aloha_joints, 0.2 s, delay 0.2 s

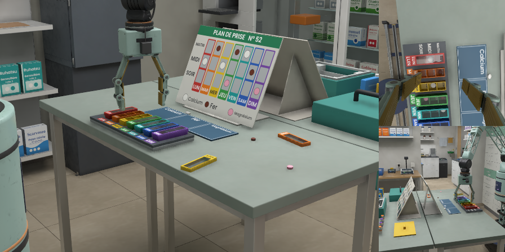R joints -29 50 103 0 27 -48, 712 383 72, 0 0 -100, 98 -22 0, 125. Torso joints 262. Base. Camera -242 -1112 546, 58 76 -30, 79 -61 -1
[-0.511, 0.880, 1.791, 0.003, 0.472, -0.840, 0.71, 0.262, 0.000, 0.000, 0.000]

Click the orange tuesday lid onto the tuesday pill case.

[-0.377, 0.889, 1.765, 0.005, 0.492, -0.670, 0.71, 0.262, 0.000, 0.000, 0.001]
